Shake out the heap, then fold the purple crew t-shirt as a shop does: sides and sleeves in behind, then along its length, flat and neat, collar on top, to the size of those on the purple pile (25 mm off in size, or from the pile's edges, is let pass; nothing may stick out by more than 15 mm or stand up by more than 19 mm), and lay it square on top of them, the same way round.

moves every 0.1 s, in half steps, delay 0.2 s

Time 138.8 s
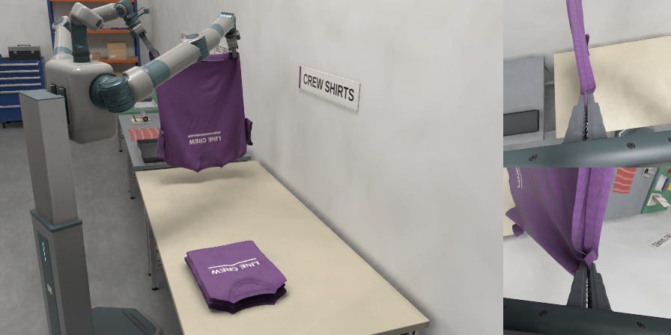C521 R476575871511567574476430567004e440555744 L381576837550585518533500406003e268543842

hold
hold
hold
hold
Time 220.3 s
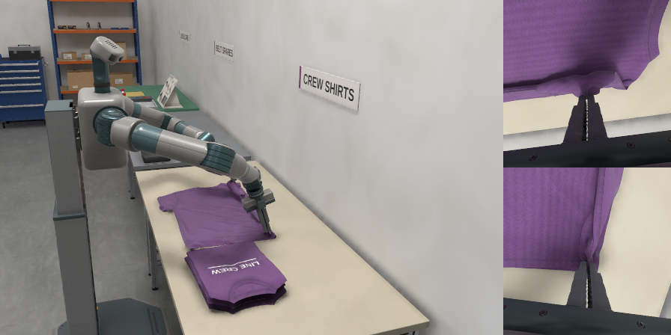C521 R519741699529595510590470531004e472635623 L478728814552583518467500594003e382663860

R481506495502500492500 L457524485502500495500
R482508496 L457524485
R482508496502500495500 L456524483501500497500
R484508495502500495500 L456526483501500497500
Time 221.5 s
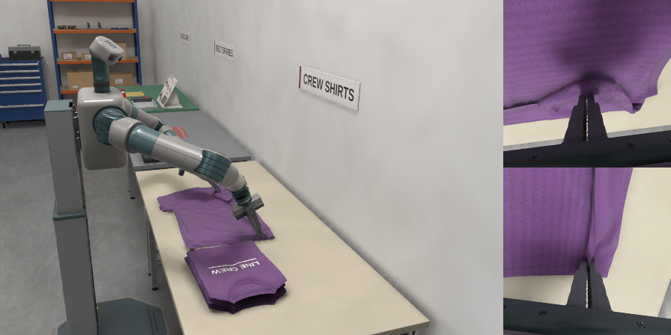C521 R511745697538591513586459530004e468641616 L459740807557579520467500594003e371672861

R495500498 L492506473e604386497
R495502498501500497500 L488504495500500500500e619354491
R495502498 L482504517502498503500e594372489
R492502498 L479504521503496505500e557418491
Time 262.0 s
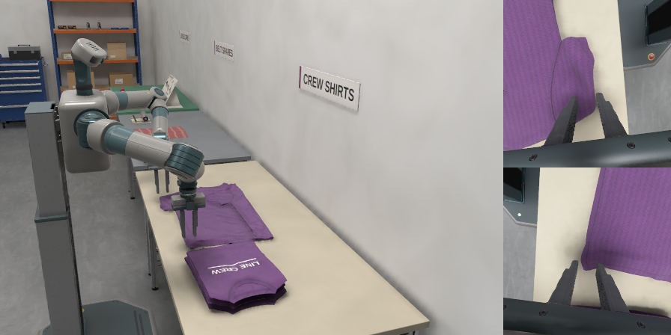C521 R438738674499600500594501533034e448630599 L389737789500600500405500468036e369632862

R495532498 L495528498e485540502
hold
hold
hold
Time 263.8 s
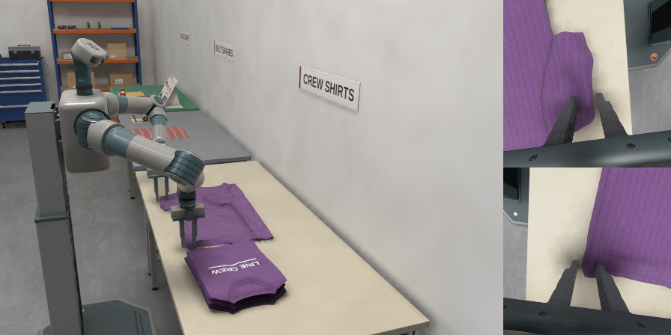C521 R438747673500600500594500533034e448637600 L388746789500600500405500467036e367642862

L500502500
R497502499
R497502499 L499504498
R497504499 L497504499
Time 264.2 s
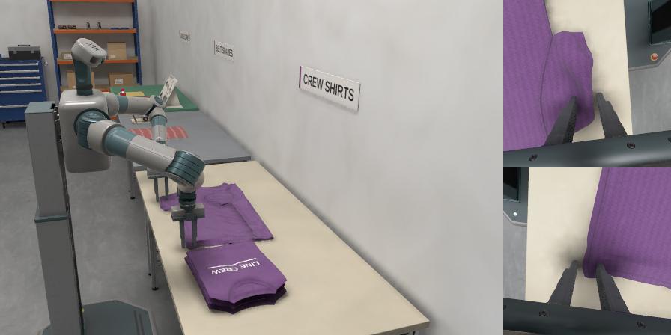C521 R438747673500600500594500533034e448637601 L388747789500600500405500467036e367643862

L497504499
R498504501 L498504501
R500504500500502500496 L500504500500500500496
R500504500 L500502500
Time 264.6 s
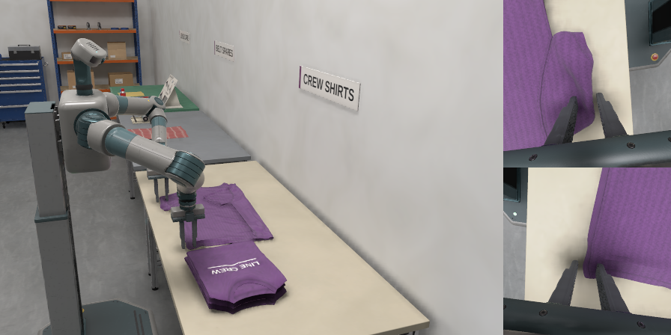C521 R438748673500600500594500533034e448637601 L388748789500600500405500467036e367643862

R503504501500500500491 L502500499500500500495
R503502501 L503500501
R503502501500500500495 L503502501500500500494
R503502501 L504502503
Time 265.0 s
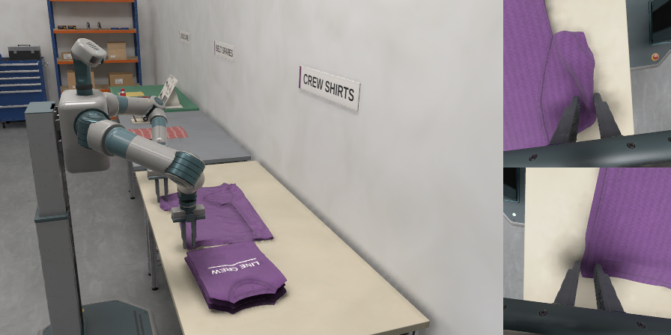C521 R438749673500600500594500533025e448638601 L389748789500600500405500467027e367644862

R503502501500500500496 L504502503500500500497
R503502501 L504502503
R503502501500500500495 L504502503500500500494
R504502503 L505502502
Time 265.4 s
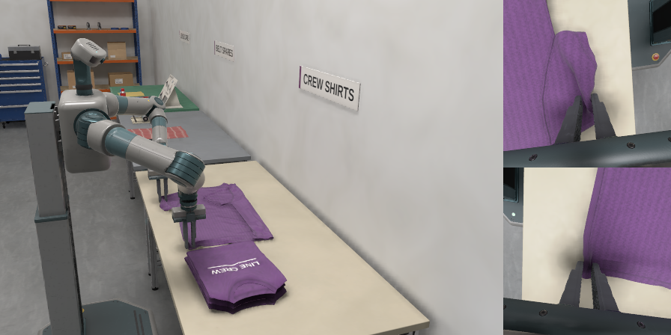C521 R439749674500600500594500533016e448638601 L389748789500600500405500467018e367644862

R504502503500500500497 L504502503500500500497
R505502502 L504504503
R504502500500500500497 L504502503500500500497
R505502502 L504502503
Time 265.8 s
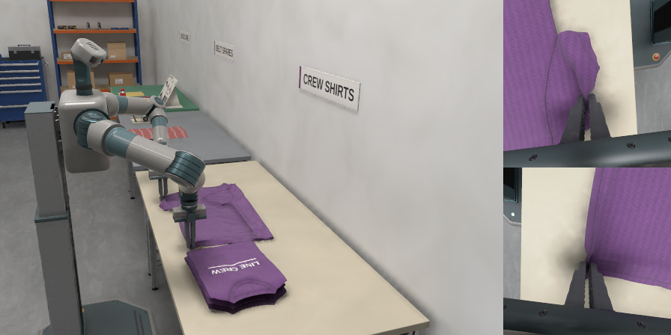C521 R440749674500600500594500533007e448638601 L390748789500600500405500467009e367643862

L504502503
R505502502 L504502503
L504502503
hold
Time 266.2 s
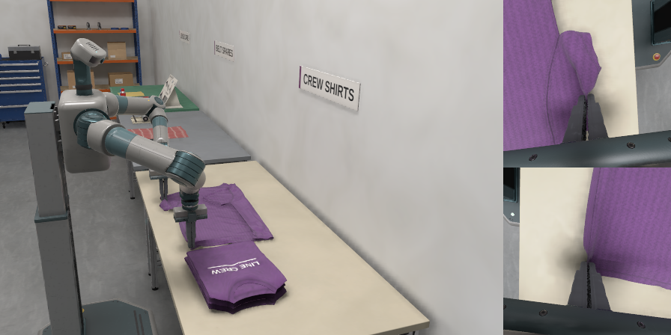C521 R440749674500600500594500533002e448638601 L391748789500600500405500467005e367643862

hold
L500504500
hold
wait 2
L498502501
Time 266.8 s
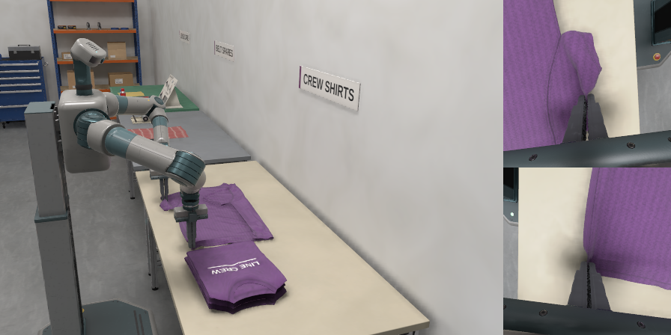C521 R441749674500600500594500533002e448637602 L392748790500600500405500467005e368643862

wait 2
R503500501 L503496501
R505496502 L508490502
R509492504 L515480506500498500500
R513486507 L520470507
R517482506499500498500 L525464509
R520478507 L531462510
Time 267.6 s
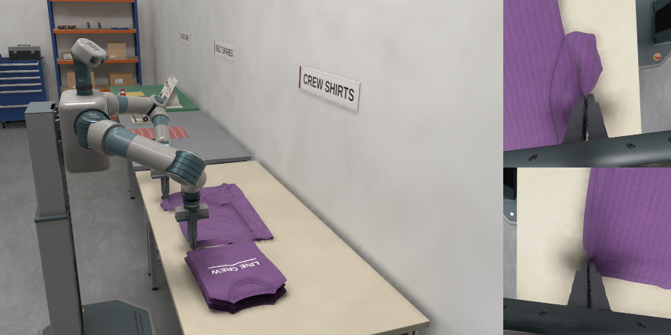C521 R442748675500600500594500533002e448637602 L393747790500600500406500467004e368642862

R520480507 L534462511
R520480507 L536462512
R522480506 L536462512
R521480504 L535462510e512464498
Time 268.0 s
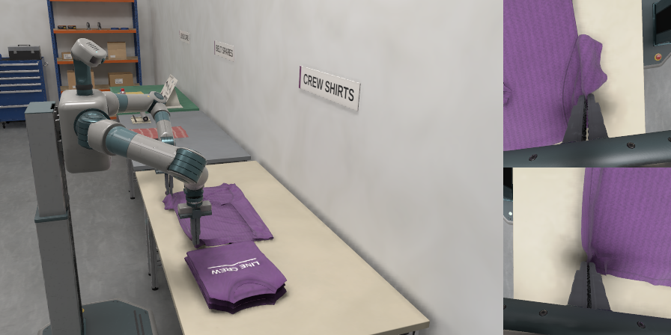C521 R445745676500600500594500533002e449635602 L398741792500600500406500467004e368637862

R521482504 L535462510
R521482504499500503500 L536464512
R522484506498500505500 L539468513497500504500
R522486506497500506500 L539470513497500506500
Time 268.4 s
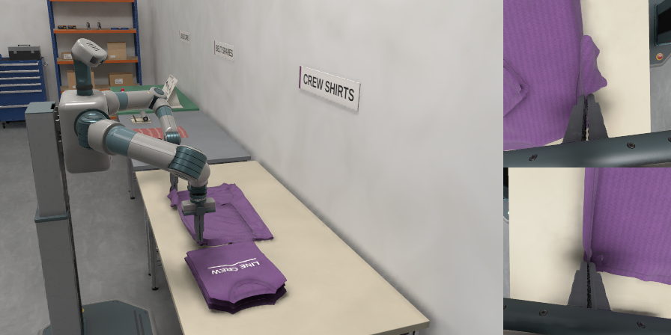C521 R449742677500600500594500533002e449633603 L405735794500600500406500467004e369632862

R520490507496500509500 L541474512496500509500
R522492506496500509500e515486526 L541474512497500511500
R522492506497500511500 L541474512497500511500
R521490504497500511500 L541474512497500511500
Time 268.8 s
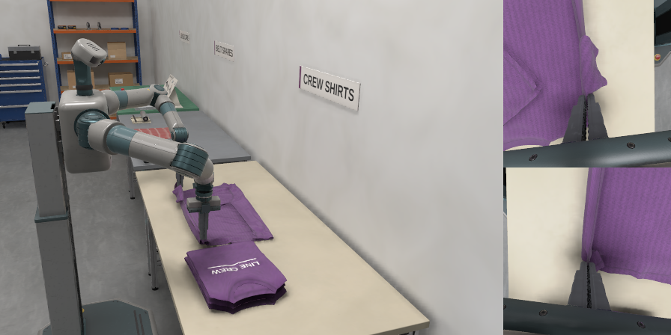C521 R453740678496600498594504533002e451631604 L411730796496600498406496467004e371628862

R521492504496500509500 L539476513496500509500
R520492507496500509500 L541478512496500509500
R520496507496500509500 L540486514496500509500
R522498506497500511500 L541496512497500511500
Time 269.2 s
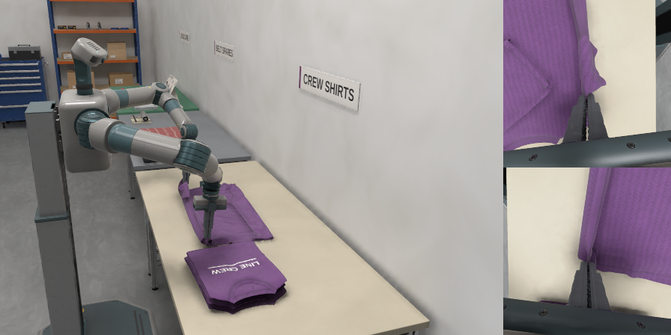C521 R457739678490599496594511533002e453629608 L418726798490599496406489467004e374625860

R522502506495500512500 L539508513497500511500
R522506506495500512500 L539516513497500511500
R522508506495500512500 L539522513497500511500
R520508507497500511500 L539524513495502512500
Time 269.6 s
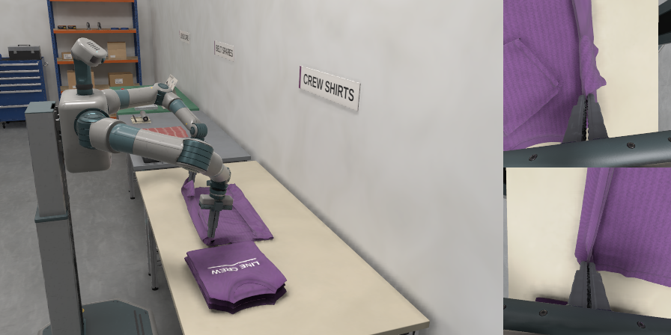C521 R460739680484598494593517532002e454629611 L425726800484599494407483467004e378625857

R522508506497500511500 L539524513495500512500
R522510506497500511500 L538524511495500512500e541522466
R522510506495500512500 L538526511497500511500
R520510507495500512500 L538524511497500511500
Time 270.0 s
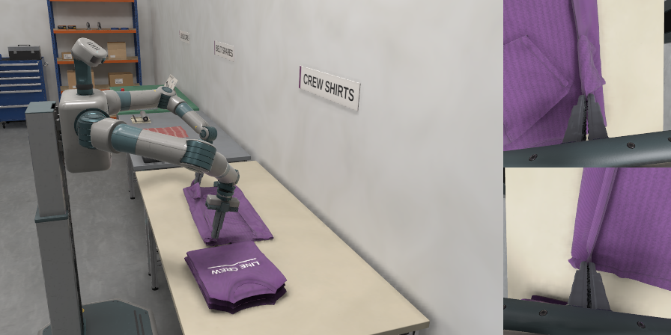C521 R464741681477597492592524532002e456631616 L432730802477597492409475468004e383628853

R520508507497500511500 L539524513496500509500
R520508507496500509500 L537526514496500509500
R519510505496500509500 L536528512498500508500
R518510508496500509500 L536528512498500508500
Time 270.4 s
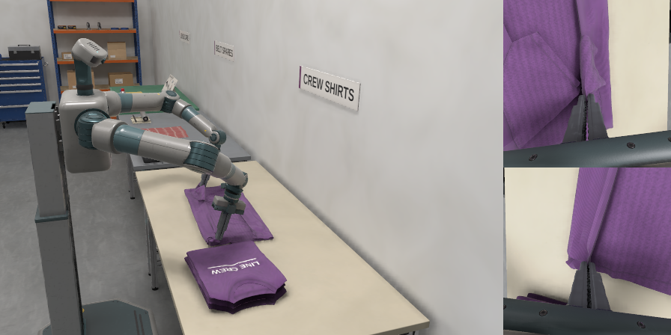C521 R468743682471595490590531531002e458634621 L438734804471595489410469468004e389632848

R517510506496500509500 L538528511498500508500
R520510507496500509500 L538526511498500508500
R517508506498500508500 L535526510498500508500
R516508507498500508500 L533524509498500508500
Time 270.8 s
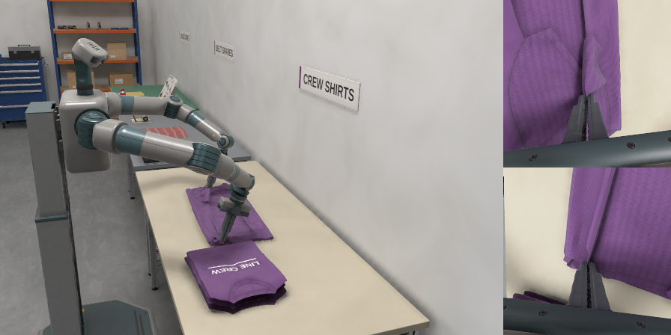C521 R471745683465593487588537531002e459637627 L445739806465593487412463469004e395638841

R513506507 L527520508
R509504504498500505500 L520516507498500505500
R505502502 L512508505
hold
